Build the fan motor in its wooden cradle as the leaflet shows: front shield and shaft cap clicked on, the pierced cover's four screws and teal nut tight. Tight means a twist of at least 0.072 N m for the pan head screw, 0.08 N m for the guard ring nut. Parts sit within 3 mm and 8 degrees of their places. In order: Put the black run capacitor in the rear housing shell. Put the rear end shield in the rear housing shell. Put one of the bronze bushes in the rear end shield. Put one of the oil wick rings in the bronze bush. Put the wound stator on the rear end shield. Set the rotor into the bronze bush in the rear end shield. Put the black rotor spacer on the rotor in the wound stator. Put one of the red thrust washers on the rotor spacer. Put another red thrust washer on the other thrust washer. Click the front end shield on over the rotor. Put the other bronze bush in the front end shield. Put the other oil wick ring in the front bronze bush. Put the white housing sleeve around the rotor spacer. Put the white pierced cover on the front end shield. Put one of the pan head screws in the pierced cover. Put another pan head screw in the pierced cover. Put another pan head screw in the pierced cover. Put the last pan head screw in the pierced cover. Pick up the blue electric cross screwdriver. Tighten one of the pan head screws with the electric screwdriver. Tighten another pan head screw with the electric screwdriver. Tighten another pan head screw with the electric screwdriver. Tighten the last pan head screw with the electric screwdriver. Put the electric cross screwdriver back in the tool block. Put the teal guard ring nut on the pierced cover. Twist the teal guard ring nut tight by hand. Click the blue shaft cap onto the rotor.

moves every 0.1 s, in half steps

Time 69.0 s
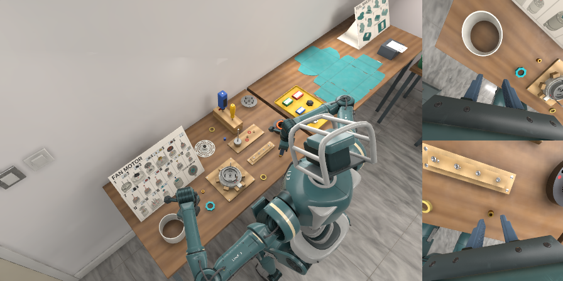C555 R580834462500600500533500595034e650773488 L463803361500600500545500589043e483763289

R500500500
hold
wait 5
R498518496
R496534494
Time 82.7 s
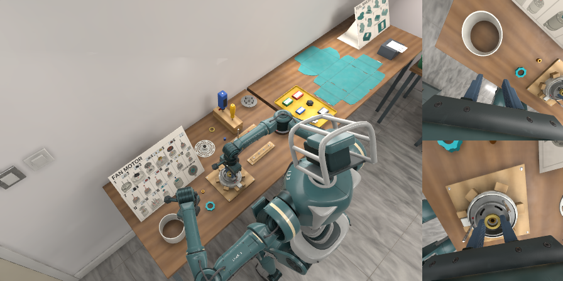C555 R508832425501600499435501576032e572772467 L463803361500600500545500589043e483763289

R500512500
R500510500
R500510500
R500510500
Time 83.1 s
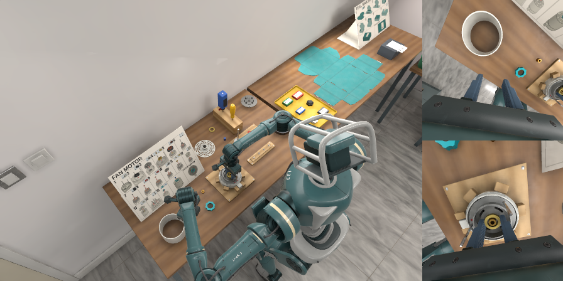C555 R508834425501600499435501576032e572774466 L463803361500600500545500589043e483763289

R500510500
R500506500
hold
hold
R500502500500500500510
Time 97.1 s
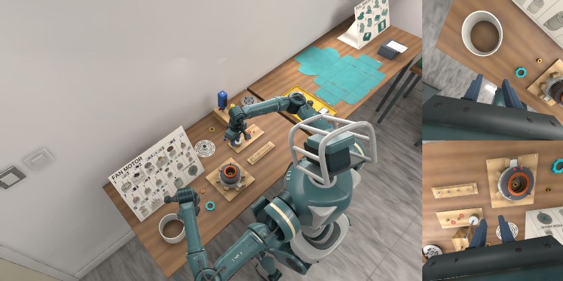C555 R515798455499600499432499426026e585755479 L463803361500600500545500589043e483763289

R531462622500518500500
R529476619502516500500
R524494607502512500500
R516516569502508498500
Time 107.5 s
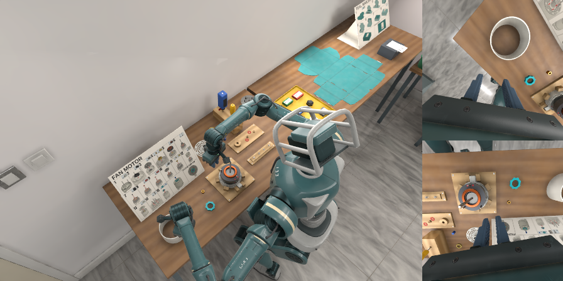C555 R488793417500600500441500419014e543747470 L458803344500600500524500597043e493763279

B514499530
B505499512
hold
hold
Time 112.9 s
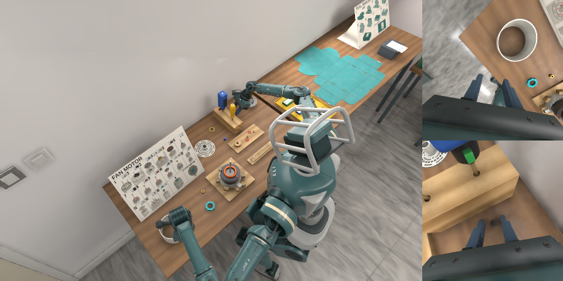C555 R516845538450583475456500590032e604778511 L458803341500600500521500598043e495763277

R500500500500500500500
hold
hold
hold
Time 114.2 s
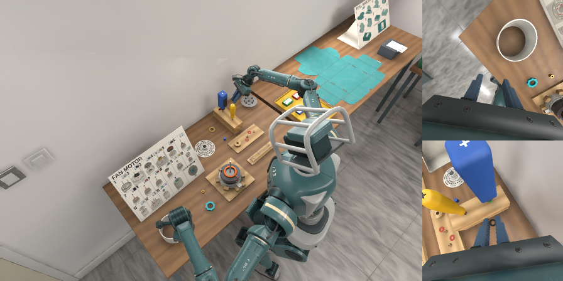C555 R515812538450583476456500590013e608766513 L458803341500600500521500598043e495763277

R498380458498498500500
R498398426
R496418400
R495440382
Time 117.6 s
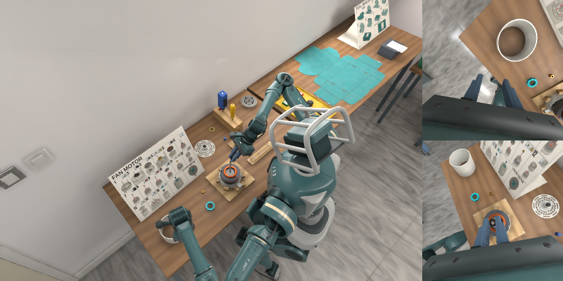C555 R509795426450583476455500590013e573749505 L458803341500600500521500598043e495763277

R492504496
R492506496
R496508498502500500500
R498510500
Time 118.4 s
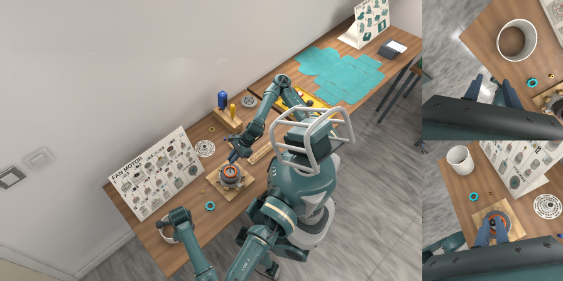C555 R507799425451584476455499589013e571750505 L458803341500600500521500598043e495763277

hold
hold
R500518500
R500536500
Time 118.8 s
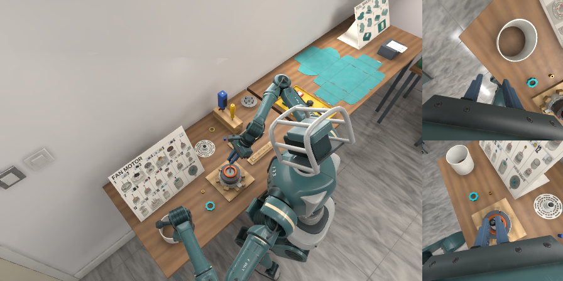C555 R507800425451584476455499589013e571751505 L458803341500600500521500598043e495763277

R500548500
R500550500
R500552500
R500552502e498528500
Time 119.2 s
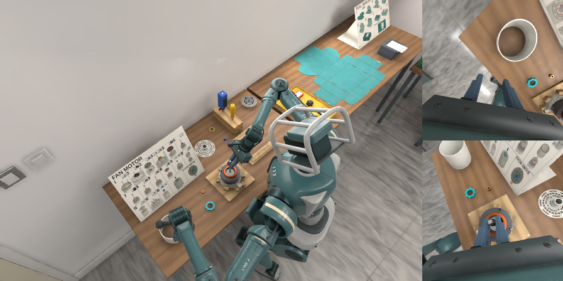C555 R507809425451584476455499589013e570758505 L458803341500600500521500598043e495763277

R500550502e498526500
R500550500e496526500
R500544500
R500538502
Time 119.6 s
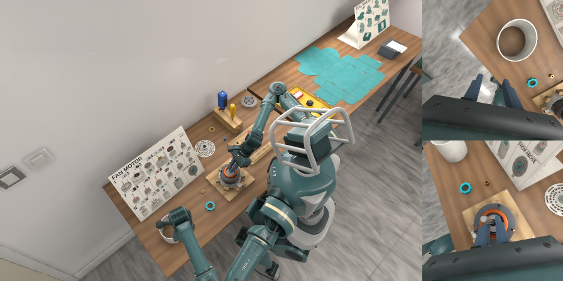C555 R507821425451584476455499589013e569764505 L458803341500600500521500598043e495764277

R500526502
R500516502
hold
hold
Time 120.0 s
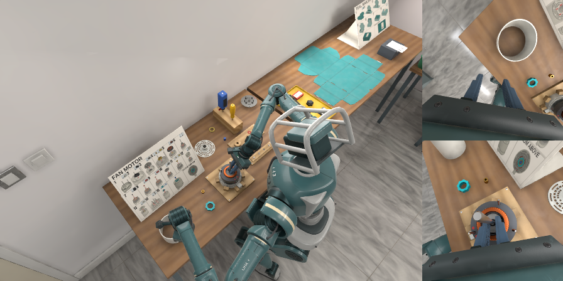C555 R507825425451584476455500589013e569766505 L458803341500600500521500598043e495764277

R500502500500500500510
R500502500500500500505
hold
hold
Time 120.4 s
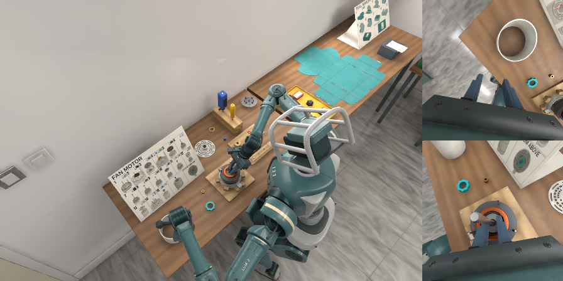C555 R507825425451583475455500589018e569767505 L458803341500600500521500598043e495764277

hold
hold
R500480500
R500456500
R500424500
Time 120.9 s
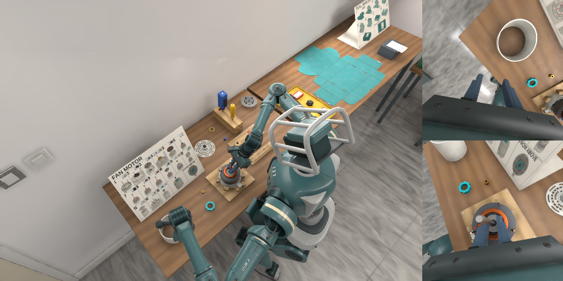C555 R507821425451583476455500589018e570764505 L458803341500600500521500598043e495764277

R500400500e504434498
R500382500e508420496
R504386504500500498513
R518424539502496498500
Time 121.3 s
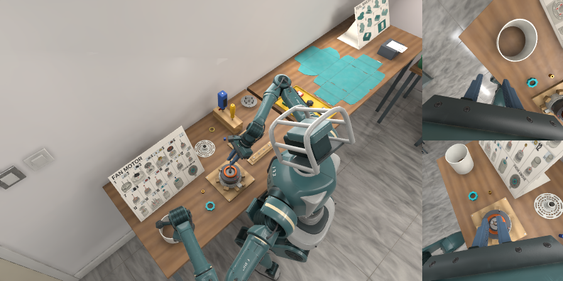C555 R507798426451584476455500589019e572750505 L458803341500600500521500598043e495764277

R532476578502492498500
R542520604500490496500
R544544608502490494500
R544556604504488494500e617538519
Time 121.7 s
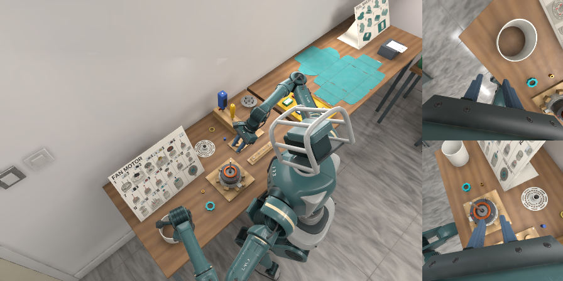C555 R515799445455585474450500586031e594755512 L458803341500600500521500598043e495764277

R542560602504486496500e611530508
R542564602504486496500
R542568602504486494500
R542572600506486494500
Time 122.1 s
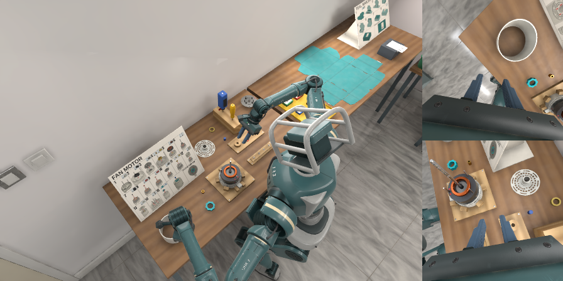C555 R524812467461587471441500581031e616761512 L458803341500600500521500598043e495764277

R539576594506488496500
R535578582504490496500
R528576569504492496500
R516566541
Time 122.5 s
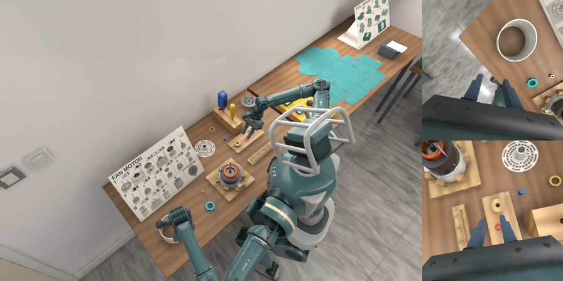C555 R532828484466589471435500576031e624765510 L458803341500600500521500598043e495764277

R507548518502498500500
R500526504
hold
hold
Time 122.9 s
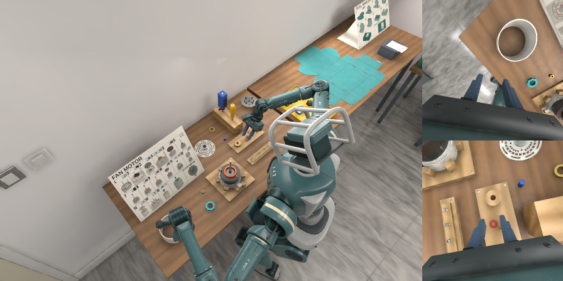C555 R533835486466590471434500575031e624767510 L458803341500600500521500598043e495764277

hold
hold
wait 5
R502516498
R504530498
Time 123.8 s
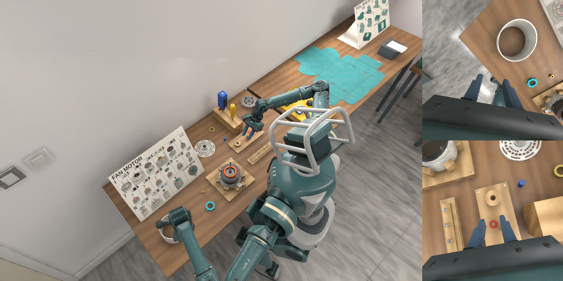C555 R533836486466590471434500576031e624767510 L458803341500600500521500598043e495764277

R504532500e492502500
R502524500
R500516500
R500512500
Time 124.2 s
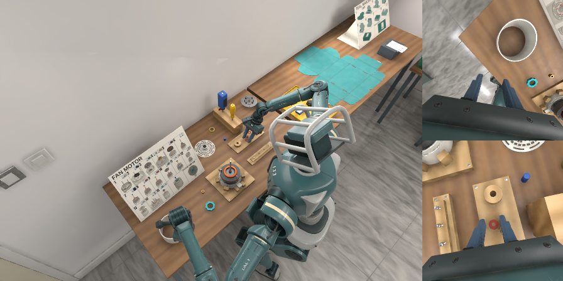C555 R533841486466590471434500575031e623768510 L458803341500600500521500598043e496763277

R500504500
hold
R500502500500500500497
hold
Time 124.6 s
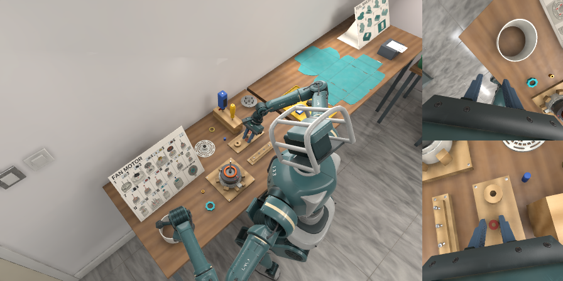C555 R533842486466589471434500575028e623768510 L458803341500600500521500598043e496763277

R500502500500500500497
hold
R498502502500500500497
hold
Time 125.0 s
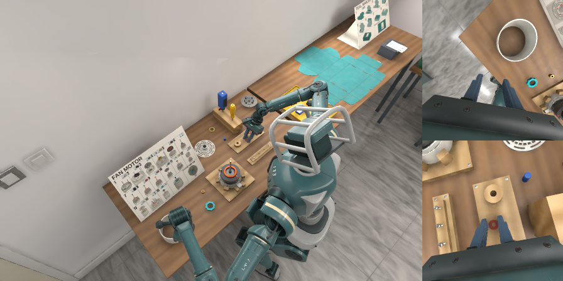C555 R533842486467589470434500575022e623768510 L458803341500600500521500598043e496763277

R498502502500500500497
hold
hold
hold
R500480498
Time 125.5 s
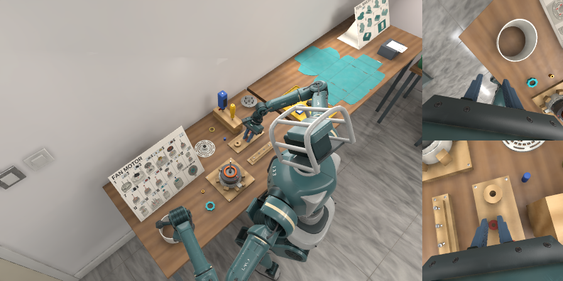C555 R533842486466589470434500575021e623768510 L458803341500600500521500598043e496763277

R498456494
R491430474
R481414449
R472408427
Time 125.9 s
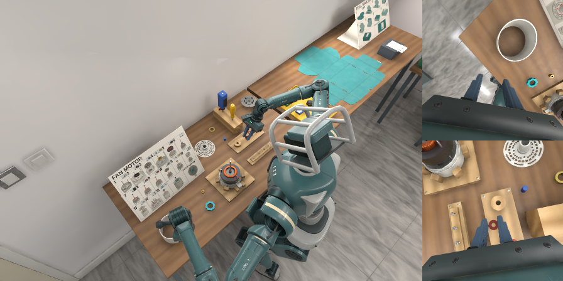C555 R532831482466590471434500576021e623765511 L458803341500600500521500598043e496763277

R465410416e445474513
R463414408
R463418404
R462422402
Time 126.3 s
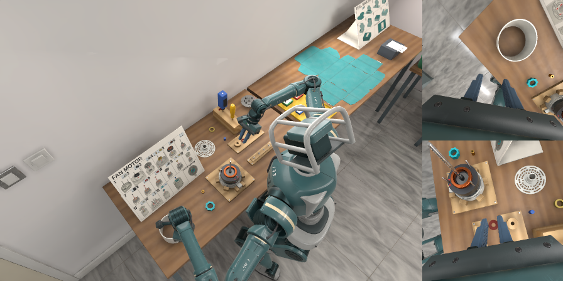C555 R524810462466590471435500576021e610760513 L458803341500600500521500598043e495763277

R460424398e395456494
R458428396e389448484
R458436396e388450474
R460448398500500500500e390452464
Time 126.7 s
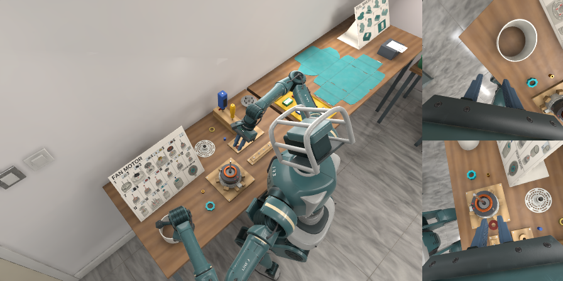C555 R515795441466590471435500576021e587750510 L458803341500600500521500598043e495763277

R463464406e399460458
R474496437
R488522473
R498522496
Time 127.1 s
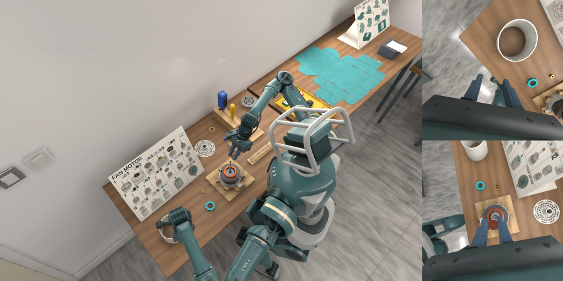C555 R509793427467590472435500576021e572745504 L458803341500600500521500598043e495763277

hold
R500502500
hold
hold
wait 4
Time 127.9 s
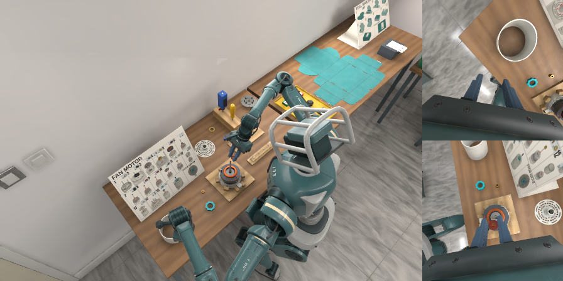C555 R510794427466590471435500576021e572746504 L458803341500600500521500598043e495763277

hold
R498502498
R494504496
R492506494
R492504494
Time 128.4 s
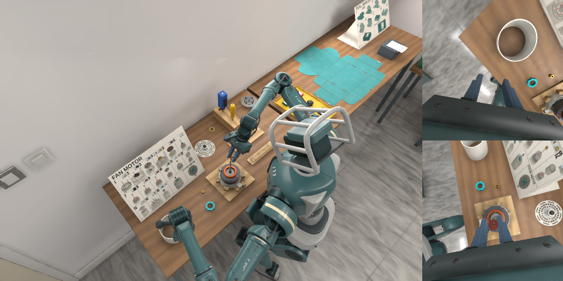C555 R508795426466590471435500576021e571747504 L458803341500600500521500598043e495763277

R492504494
R492504494500500502500
R494506494
R494506494
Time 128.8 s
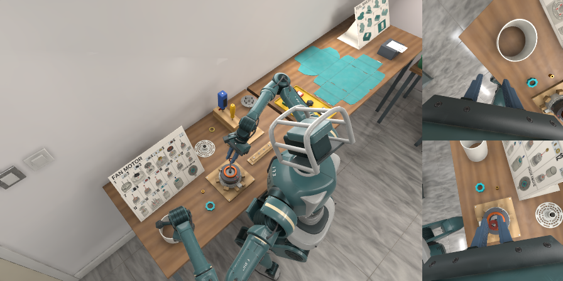C555 R507796425466589471435499576021e569747503 L458803341500600500521500598043e495763277

R496508496
R498510498
R500512500
R500510500
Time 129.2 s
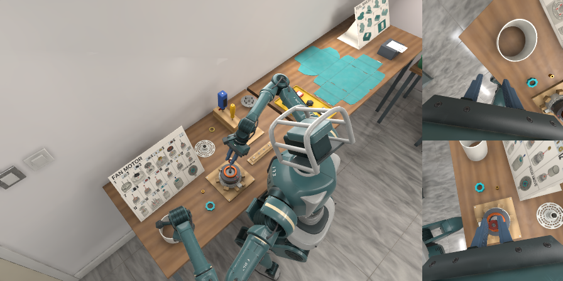C555 R506798424466589471435499576021e568748503 L458803341500600500521500598043e495763277

R500510500
R500510500
hold
R500502500
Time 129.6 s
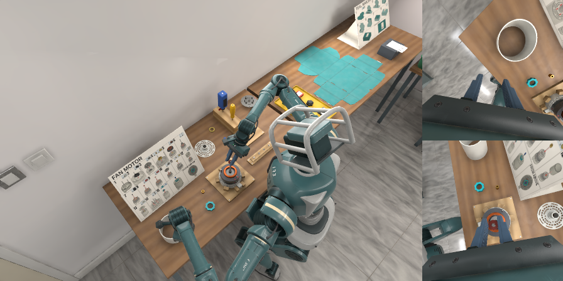C555 R506800424466589471435499576021e568749503 L458803341500600500521500598043e495763277

hold
hold
R500516500
R500532502
R500540502
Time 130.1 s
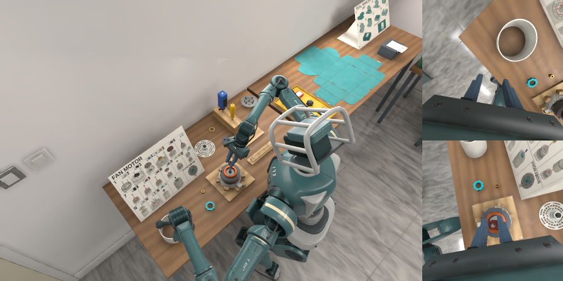C555 R506804424466589471435499576021e568751503 L458803341500600500521500598043e495763277

R500542502
R500542500
R500542500e496518500
R500536500e496510498
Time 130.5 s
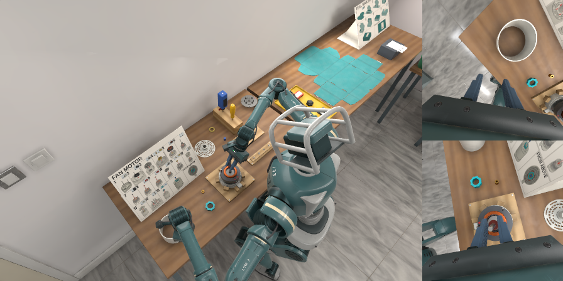C555 R506813424466589471434499575021e567755503 L458803341500600500521500598043e495763277

R500532500e496512498
R500520500
hold
hold
hold
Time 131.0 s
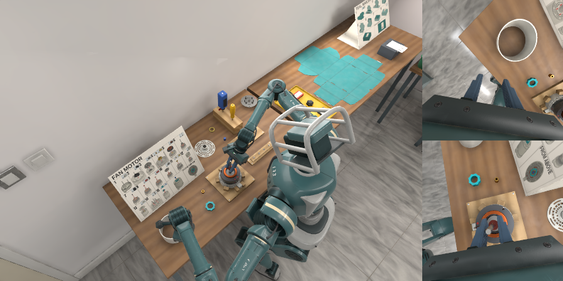C555 R506816424466589471434499576021e566757503 L458803341500600500521500598043e495763277

R500502500
R500506500
R500510500
R500512502
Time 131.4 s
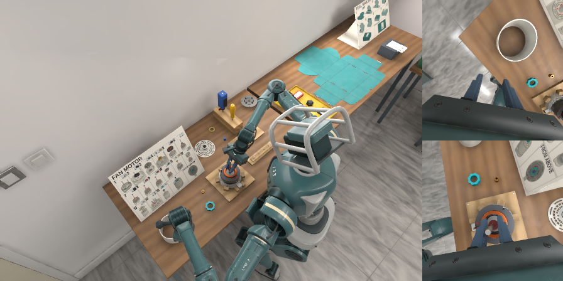C555 R506818424466589471434499576021e566758503 L458803341500600500521500598043e495763277

R500512502
R500512500
R500512500
R500512500
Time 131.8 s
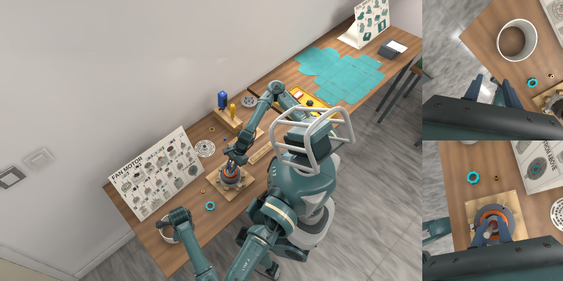C555 R506820424466589471434499576021e566759503 L458803341500600500521500598043e495763277

R500512500
R500512500
R500510500
R500508500
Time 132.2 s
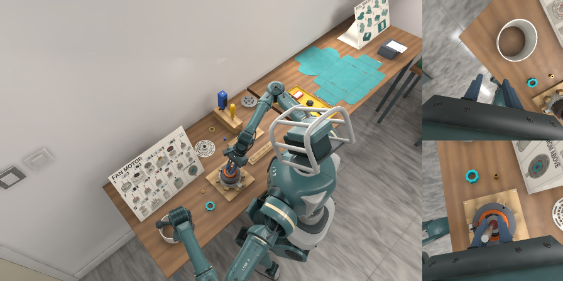C555 R506822424466589471434499576021e566761503 L458803341500600500521500598043e495763277

hold
hold
R500500502500500500505
hold
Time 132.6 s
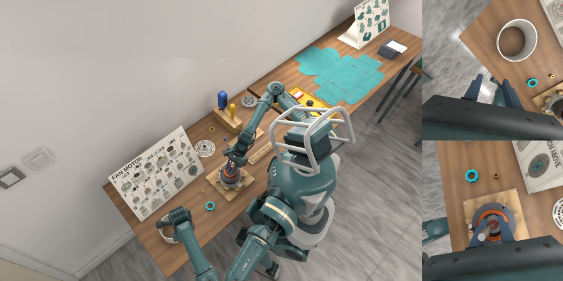C555 R506823425465589471435499576026e566761503 L458803341500600500521500598043e495763277

R500500500
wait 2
R500480500
R500456500
R500426498
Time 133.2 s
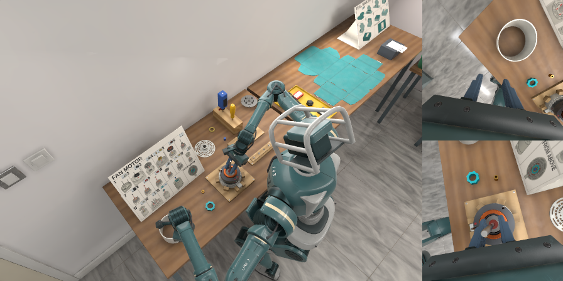C555 R506818424465589471434499576026e567759503 L458803341500600500521500598043e495763277

R500404500500500500505
R500386500e512434497
R505386510
R519430547500496500500
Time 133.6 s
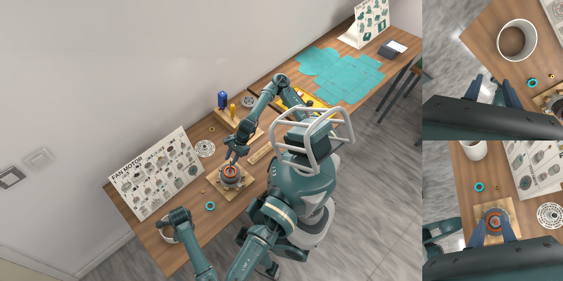C555 R507796425465589471435499576031e569747503 L458803341500600500521500598043e495763277

R535484588500492500500
R544522610500492500500
R546538610500490498500
R546546608500488498500
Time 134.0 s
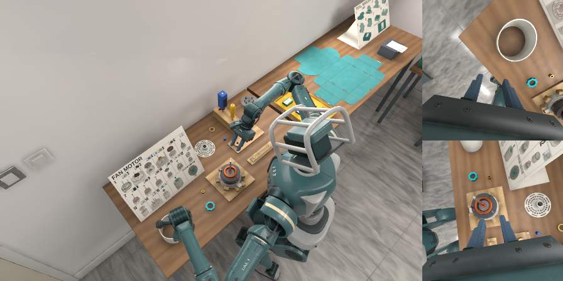C555 R515797446467589469430499572031e591753511 L458803341500600500521500598043e495763277

R544550608500488500500e607534512
R544552608500488500500
R542552604502488500500
R542556606502488498500
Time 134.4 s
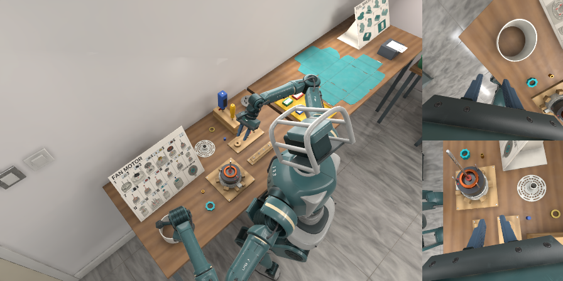C555 R524808468470589466424499565031e612760513 L458803341500600500521500598043e496763277

R542558604502488498500
R542562602500490500500
R539566596500490500500
R535570588502490500500
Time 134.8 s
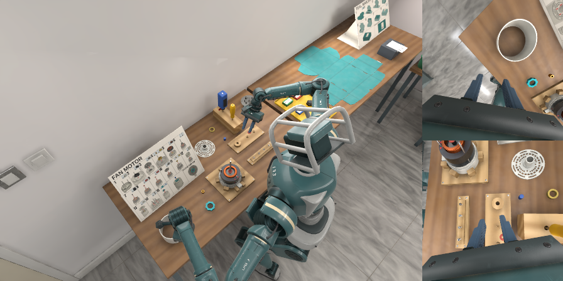C555 R533821489474589463419500559031e623764511 L458803341500600500521500598043e496763277

R528570573502492500500
R516560543
R507546518
R500524504
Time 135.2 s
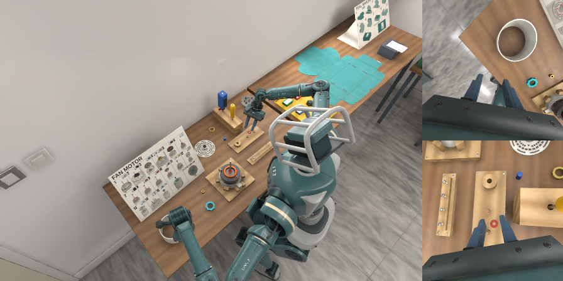C555 R537834499475589463417500556031e624767510 L458803341500600500521500598043e496763277

hold
hold
hold
hold
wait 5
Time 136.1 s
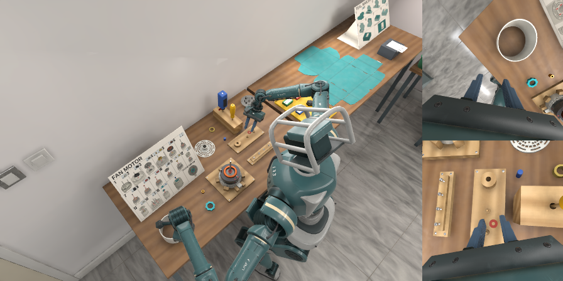C555 R537835500475590463417500556031e624767510 L458803341500600500521500598043e495763277

R502516498
R504532498
R504534498
R502526498e490500503
